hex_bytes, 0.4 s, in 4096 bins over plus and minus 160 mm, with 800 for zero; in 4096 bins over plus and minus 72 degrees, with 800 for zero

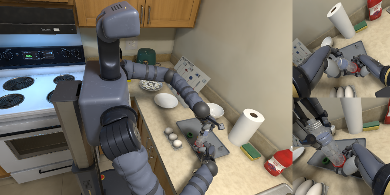R 386 760 564, -29 56 78, 94 0 35, 31, tips 16 15 125, 15 77 125, 6 45 63, -10 43 56, -22 42 51. L 384 644 568, 1 100 -1, -82 0 -57, 41, tips 15 -19 125, 24 -73 126, 6 -75 126, -10 -40 66, -22 -39 59. Base. Camera 1719, 5 61 79, 100 -9 0

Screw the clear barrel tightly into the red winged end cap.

800800800800800800D5A80080080080080080080080080080080080080080080080580780480B7FF7C8C0F8157487C97F58347ED80282E7E18007FF7E480B7FF7E1800800800
